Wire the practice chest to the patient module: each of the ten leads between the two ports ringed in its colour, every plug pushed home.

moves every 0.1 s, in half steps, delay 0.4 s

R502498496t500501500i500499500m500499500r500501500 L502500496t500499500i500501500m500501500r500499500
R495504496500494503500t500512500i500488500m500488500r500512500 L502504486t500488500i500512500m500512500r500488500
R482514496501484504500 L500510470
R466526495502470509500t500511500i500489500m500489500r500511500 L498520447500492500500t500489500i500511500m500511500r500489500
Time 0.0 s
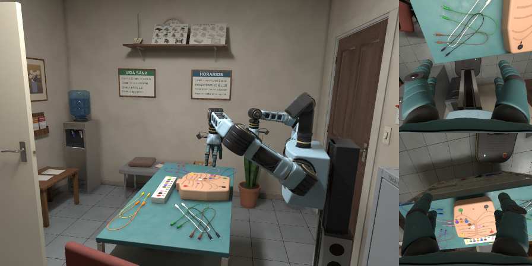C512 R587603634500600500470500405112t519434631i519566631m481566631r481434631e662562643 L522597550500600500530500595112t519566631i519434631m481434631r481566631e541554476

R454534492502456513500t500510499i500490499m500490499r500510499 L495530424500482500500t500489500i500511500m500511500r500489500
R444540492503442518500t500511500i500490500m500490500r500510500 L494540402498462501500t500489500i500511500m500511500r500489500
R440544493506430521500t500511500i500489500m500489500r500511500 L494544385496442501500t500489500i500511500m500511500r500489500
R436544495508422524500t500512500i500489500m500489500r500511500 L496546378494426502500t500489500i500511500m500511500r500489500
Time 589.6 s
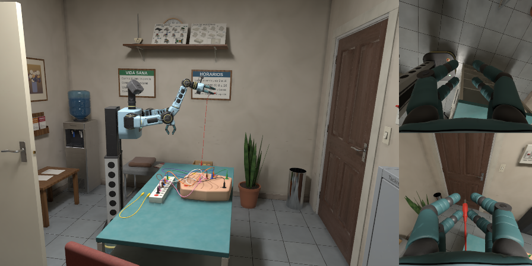C512 R528520763595525519520500402017t518484631i519517631m481510631r481488631e440572740 L433627869499600510599500511024t519520631i519480631m481480631r481521632e372585907

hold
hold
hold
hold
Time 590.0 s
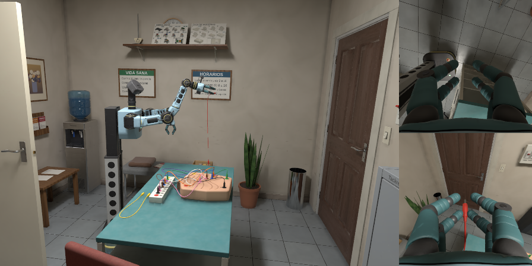C512 R528520763595525519520500402017t518484631i519517631m481510631r481488631e440572740 L433627869499600510599500511024t519520631i519480631m481480631r481521632e372585907

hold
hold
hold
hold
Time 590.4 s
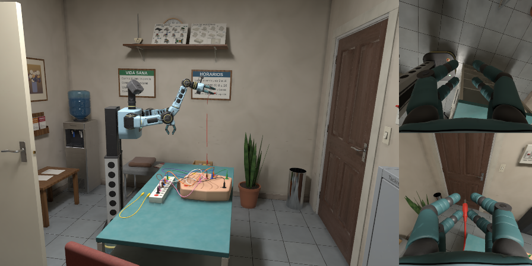C512 R528520763595525519520500402017t518484631i519517631m481510631r481488631e440572740 L433627869499600510599500511024t519520631i519480631m481480631r481521632e372585907

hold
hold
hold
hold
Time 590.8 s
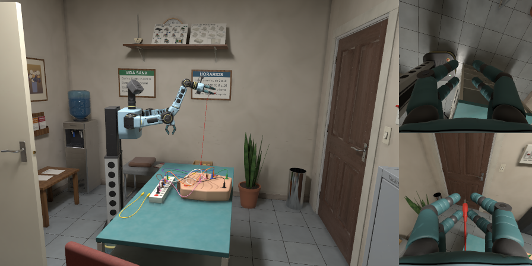C512 R528520763595525519520500402017t518484631i519517631m481510631r481488631e440572740 L433627869499600510599500511024t519520631i519480631m481480631r481521632e372585907

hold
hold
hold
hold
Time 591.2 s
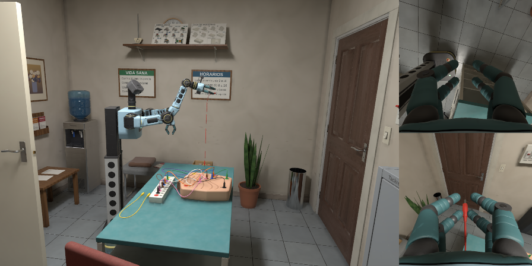C512 R528520763595525519520500402017t518484631i519517631m481510631r481488631e440572740 L433627869499600510599500511024t519520631i519480631m481480631r481521632e372585907

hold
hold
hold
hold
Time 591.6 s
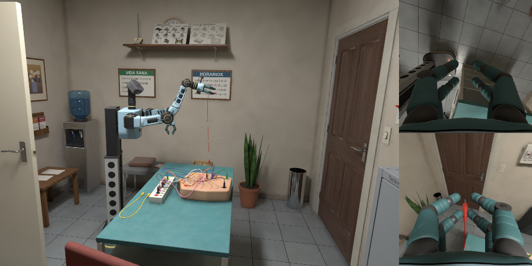C512 R528520763595525519520500402017t518484631i519517631m481510631r481488631e440572740 L433627869499600510599500511024t519520631i519480631m481480631r481521632e372585907

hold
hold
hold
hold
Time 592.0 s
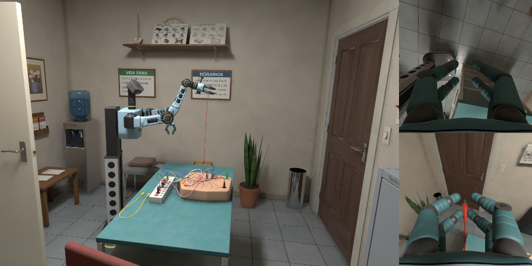C512 R528520763595525519520500402017t518484631i519517631m481510631r481488631e440572740 L433627869499600510599500511024t519520631i519480631m481480631r481521632e372585907

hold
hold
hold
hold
